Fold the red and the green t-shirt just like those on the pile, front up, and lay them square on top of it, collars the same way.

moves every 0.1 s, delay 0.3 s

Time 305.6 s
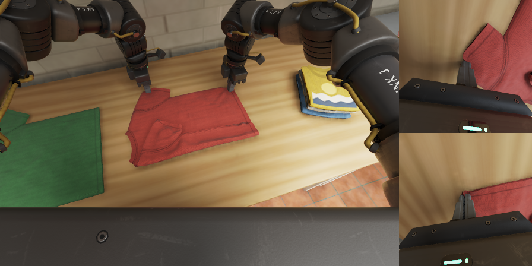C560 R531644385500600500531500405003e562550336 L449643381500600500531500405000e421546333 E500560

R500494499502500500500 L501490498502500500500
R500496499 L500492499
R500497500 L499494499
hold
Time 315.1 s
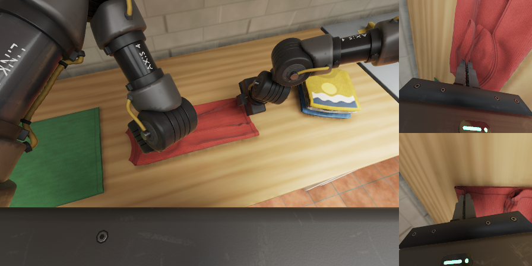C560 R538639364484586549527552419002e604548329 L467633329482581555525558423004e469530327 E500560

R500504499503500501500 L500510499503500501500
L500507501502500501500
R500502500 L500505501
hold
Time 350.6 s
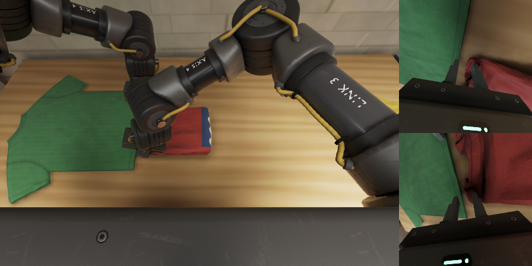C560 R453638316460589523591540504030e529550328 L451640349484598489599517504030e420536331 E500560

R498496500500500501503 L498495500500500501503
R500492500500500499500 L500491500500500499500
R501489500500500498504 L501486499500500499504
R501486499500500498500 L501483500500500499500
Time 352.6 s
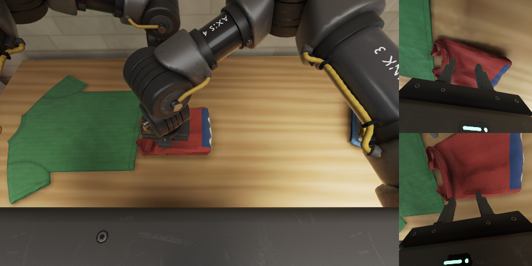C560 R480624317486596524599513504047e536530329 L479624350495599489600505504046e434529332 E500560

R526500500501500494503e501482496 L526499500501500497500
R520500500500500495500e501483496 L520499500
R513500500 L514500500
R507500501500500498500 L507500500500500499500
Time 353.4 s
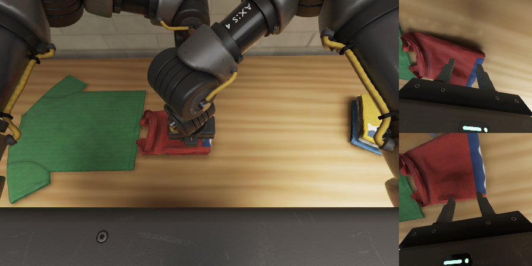C560 R496624318499597524600500504050e539523328 L495624351500599490600500504050e444530332 E500560

hold
hold
hold
R501500499 L497500499
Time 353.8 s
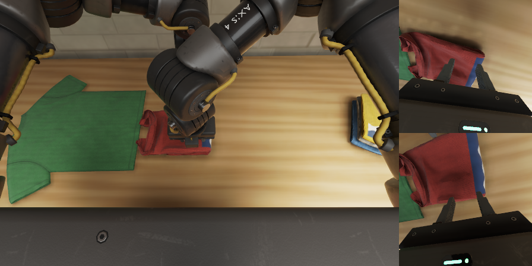C560 R497624318499597524600500504050e539523328 L495624351501599490600500504050e445530332 E500560

R503501498 L494500498499500500496
R506501497 L489500497
R507501497 L485501496499500499500
R508501496 L480502494499500498496
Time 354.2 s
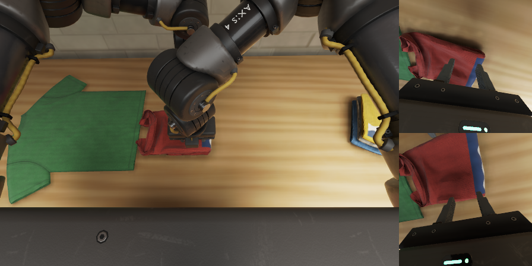C560 R497624317499597524600500504050e539523328 L494624351501599489600500504050e444530332 E500560

R508502495 L477504492498500498500
R508502495 L476505490498500498496
R508502496 L477506489498500498500
R507501497 L480506488498500498496
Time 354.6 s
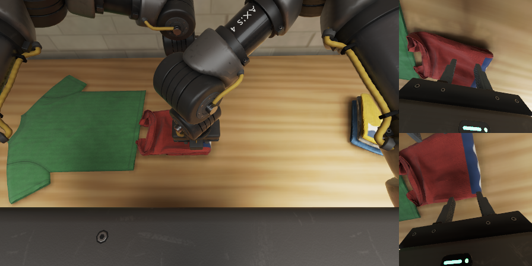C560 R500625316499597524600500504050e540523329 L487625348503599488600498504042e435530332 E500560

R505501498 L482508488498500498500
L484510485498500499496
R501500499 L484512483
L486514482500500500496
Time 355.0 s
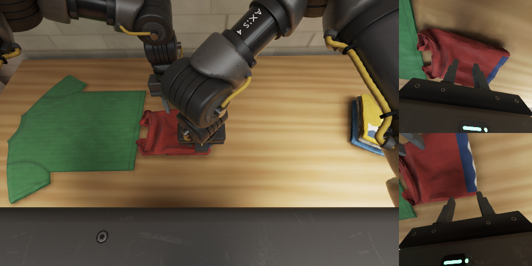C560 R503625314499597524600500504050e542524329 L479628344506599485600495504034e424533332 E500560

L487515483
L489515486500500500496
L490514490
L493514494500500500496
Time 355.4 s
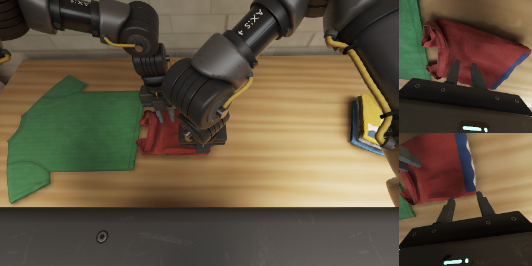C560 R503625314499597524600500504050e542524329 L473633337506599485600495504026e417536331 E500560

L494513496
L493511497500500501496
L492507498
L490504499500500502497
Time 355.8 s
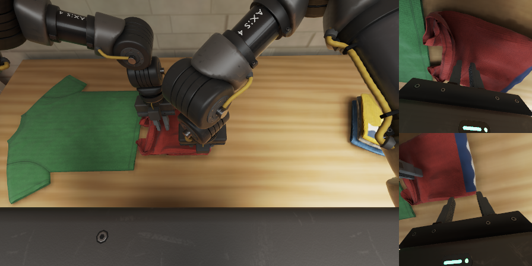C560 R503625314499597524600500504050e542524329 L470639334506599485600495504018e414541331 E500560

R500500500 L488503499500500503500
L487502499500500503500e499496499
L487501500500500503500
L486500500
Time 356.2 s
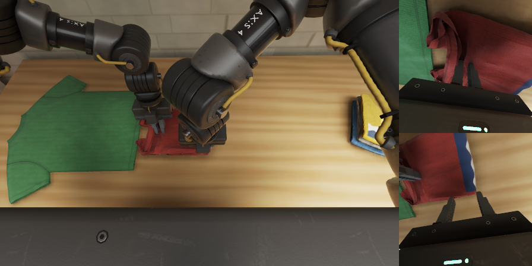C560 R503625314499597524600500504050e542524329 L466641333503599484600497504011e413542330 E500560

L485500499
L484501499500500500503
L483501500
L483500500
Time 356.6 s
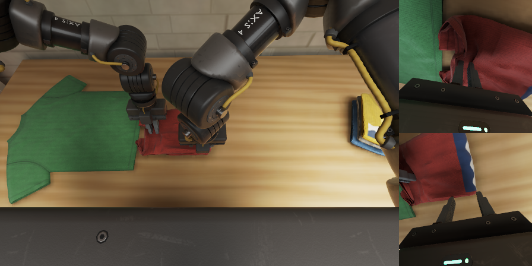C560 R503625314499597524600500504050e542524329 L460641333501599484600500504011e410540329 E500560

L484500499
L485500499
L486500499
L487500500
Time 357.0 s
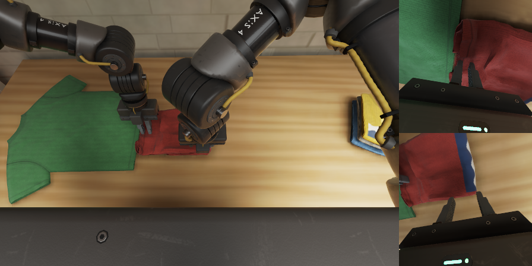C560 R503625314499597524600500504050e542524329 L454642333501599484600500504014e404540327 E500560

L490500500
L492497501
L494494501501500500504
L495489502
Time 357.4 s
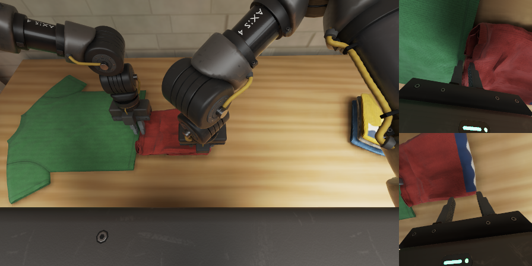C560 R503625314499597524600500504050e542524329 L449642332501599484600500504014e400540326 E500560

L496486503501500500507
L498484504
L501484505501500500504
L507485507
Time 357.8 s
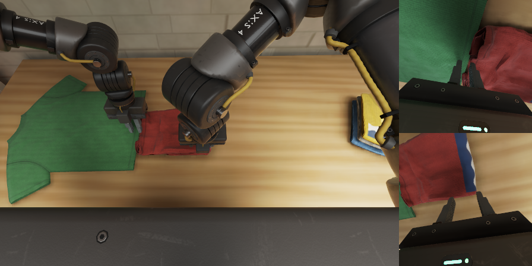C560 R503625314499597524600500504050e542524329 L446638333501599486600500504022e397537324 E500560

L513485509502500501505
L520485512e519485506
L524485514502500500503
L525487513
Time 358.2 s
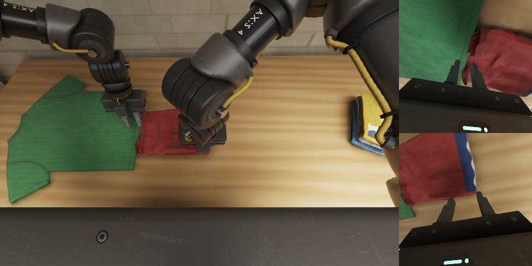C560 R503625314499597524600500504050e542524329 L449632336501599487600500504031e399533324 E500560

L523489511501500500500
L517492508
L511495505
L505498503
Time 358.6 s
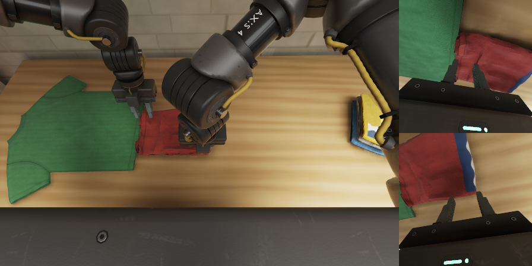C560 R503626314499597524600500504050e542524329 L458627341501599489600500504034e408529327 E500560

hold
hold
hold
L502500500
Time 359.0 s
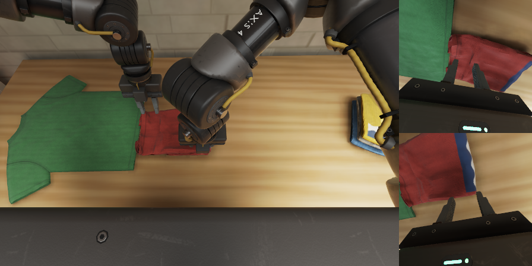C560 R503625314499597524600500504050e542524329 L461625343500599489600500504034e411528328 E500560

L505500501500500500503
R500500501 L510500503
L515500504
R500500502 L520500506
R501500502500500500497 L524500507
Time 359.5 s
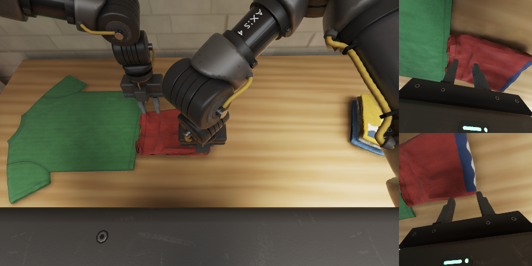C560 R503625314499597524600500504050e542524329 L463626343500599489600500504037e413529328 E500560

R501500502 L527499508
R501501502 L529499508501500500504
R500501502 L529500508
R500501502 L528501507
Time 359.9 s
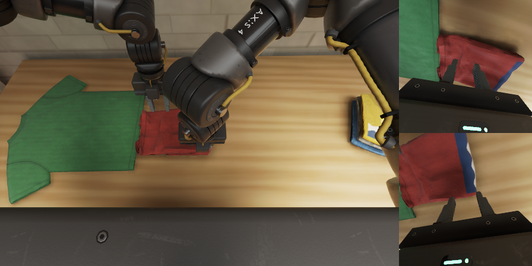C560 R503626315499597524600500504047e542524329 L471626346500599489600500504037e421530331 E500560

R500501502 L526501506
R500501502 L525500505500500500504
R500501502 L524500505
R500501502 L522500504
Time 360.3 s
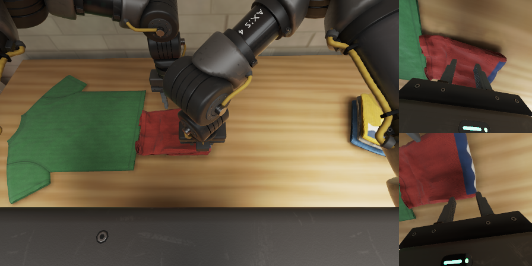C560 R503626316499597524600500504047e543524330 L483626349500599490600500504041e432531332 E500560

R500502502 L521501503
R500503502 L521503502
R500506503 L521506501e520504499
R500508503 L521509501e520506499
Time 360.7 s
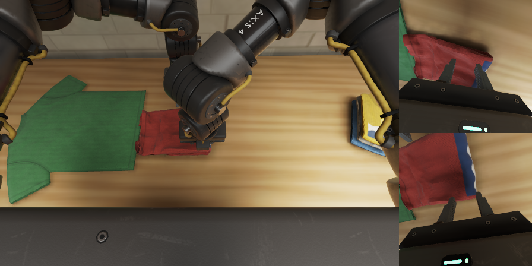C560 R503627317499597524600500504047e543525330 L492626351500599489600500504045e441532332 E500560

R500510502 L517512501e518508499
R500511502 L513513500
R500512501 L508513500
R500510500 L503511500
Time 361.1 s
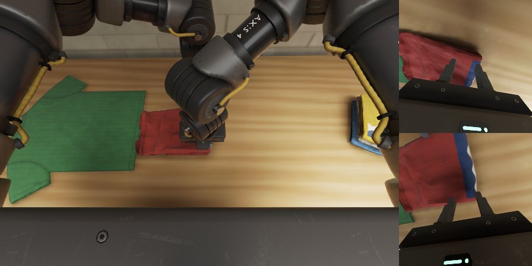C560 R503630318499597524600500504047e543528331 L500629352500599489600500504045e450535332 E500560

R500510499 L501511500
R500510500 L500511500
R500510500 L500511500
R500509500 L500510500
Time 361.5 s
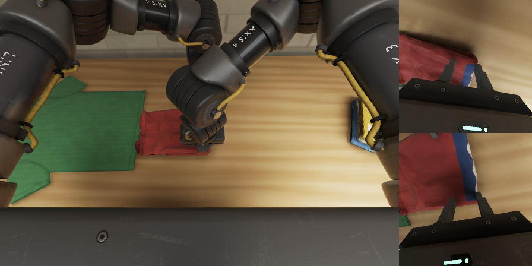C560 R503634318499597524600500504047e543532331 L502634352500599489600500504045e453538332 E500560

R500508500500500500497 L500508500
R500507500500500500496 L500506500
R500505500 L500504500
R500503499500500500503
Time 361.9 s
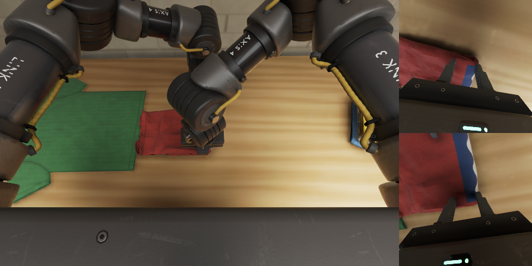C560 R503638318499597524600500504044e542536332 L502638352500599489600500504045e453541332 E500560

L500501500
hold
R499500500
hold
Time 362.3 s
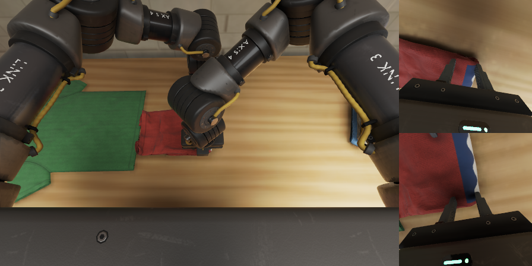C560 R503639318499597524600500504046e542537332 L502639352500599490600500504045e453542332 E500560

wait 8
R500503500 L500503500
R500505500 L500505500
L500505500
hold
